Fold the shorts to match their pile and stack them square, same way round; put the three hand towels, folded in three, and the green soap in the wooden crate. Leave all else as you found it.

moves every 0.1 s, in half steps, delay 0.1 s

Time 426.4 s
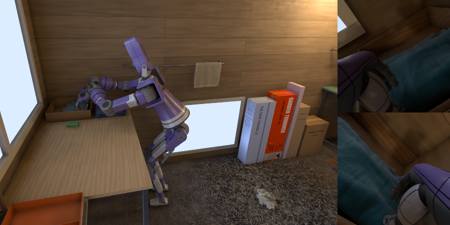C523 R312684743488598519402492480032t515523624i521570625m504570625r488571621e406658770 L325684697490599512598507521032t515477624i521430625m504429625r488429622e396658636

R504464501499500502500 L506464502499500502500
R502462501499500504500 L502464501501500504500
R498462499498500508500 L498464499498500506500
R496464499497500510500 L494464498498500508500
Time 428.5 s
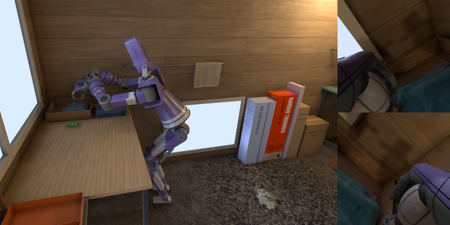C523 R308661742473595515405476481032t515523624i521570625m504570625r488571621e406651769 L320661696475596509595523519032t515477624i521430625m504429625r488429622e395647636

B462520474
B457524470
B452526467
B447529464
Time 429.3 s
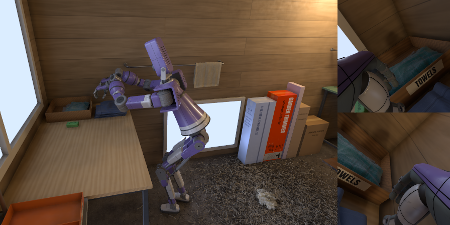C523 R362661751476595520403476500032t515523624i521570625m504570625r488571621e463651759 L366661704476596514597524501032t515477624i521430625m504429625r488429622e426647631

B444531461
B446530462
B451527466
B455524469
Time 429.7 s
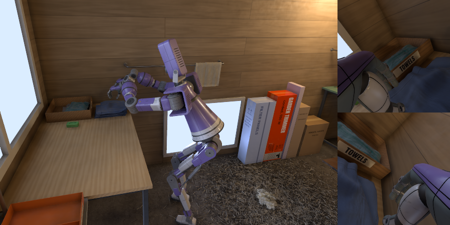C523 R396661752479595523404476511032t515523624i521570625m504570625r488571621e497651748 L394661704478596516596524489032t515477624i521430625m504429625r488429622e445647624

B462520474
B468517478
B476513483
B484508489
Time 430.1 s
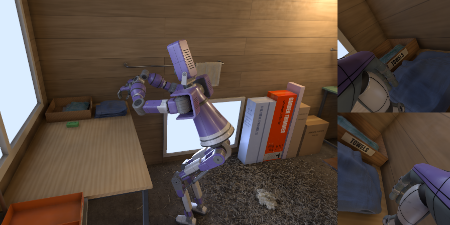C523 R420661750481595525405476519032t515523624i521570625m504570625r488571621e520651737 L414661703480596518595524481032t515477624i521430625m504429625r488429622e458647619

B493504495
hold
L497502503500500500500
hold
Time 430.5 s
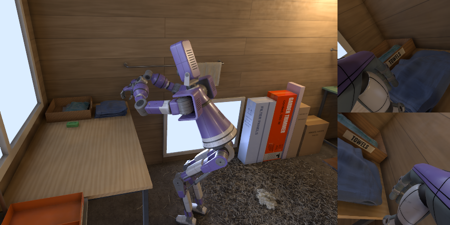C523 R425661749481595525405476521032t515523624i521570625m504570625r488571621e525651734 L418661702480596519595524479032t515477624i521430625m504429625r488429622e461647617

hold
hold
R500500500
hold
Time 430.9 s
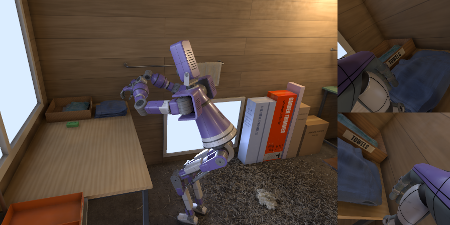C523 R425661749481595525405476521032t515523624i521570625m504570625r488571621e525651734 L418661702480596519595524479032t515477624i521430625m504429625r488429622e461647617

hold
R502494499495502503500t500496500i500504500m500504500r500504500 L500496494504498499500t500505500i500495500m500495500r500495500
R503490497488502505500t500494500i500506500m500506500r500506500 L499490487510496501500t500506500i500494500m500494500r500494500
R505488495485502509500 L498488483514496502500
R506486493485504509500 L497486481515494500500
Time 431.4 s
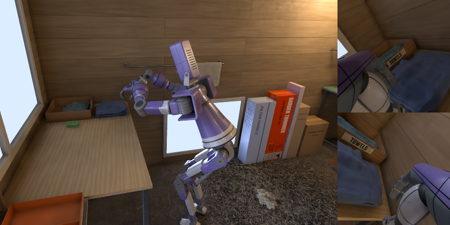C523 R425660749480596521406475523038t515520624i521573626m504573625r488574621e525651735 L418660701480595522595525481039t515480624i521426625m504426625r488425622e460648615

R506486493483504508500 L497486479515494500500
R506484493481506509500 L496486476516494500500
R508484494480506511500 L498484477518494501500
R508482492478504511500 L498484477519492499500
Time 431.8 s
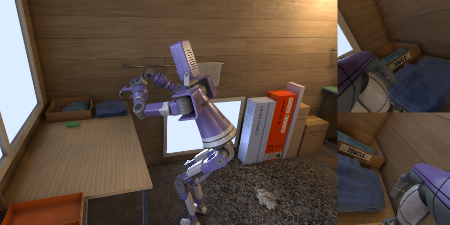C523 R426656747474596510409472530043t515518624i521576626m504576625r488577621e527653735 L417656697478592532596527488044t515482624i521424625m504424625r488423622e459651610

R508482492478504511500 L496482474521492499500
R508482492478506513500 L496482474520492501500
R509480490476506514500 L497482472523492500500
R509478490474506514500 L498482470523492500500
